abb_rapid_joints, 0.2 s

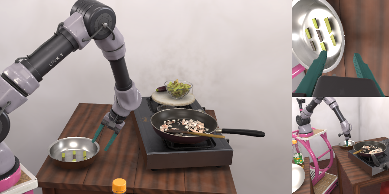R joints 7 49 13 107 9 48 -60, 710 32 101, -25 39 -89, 48 -74 -46, 49. Camera -91 -1109 847, 63 69 -36, 75 -66 3
MoveAbsJ [6.7,49.1,13.3,106.7,8.6,47.8,-60.1], vmax, fine, tool0;
g_MoveTo 49.3;

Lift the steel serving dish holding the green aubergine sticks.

MoveAbsJ [6.4,50.3,13.5,106.8,9.2,46.2,-59.8], vmax, fine, tool0;
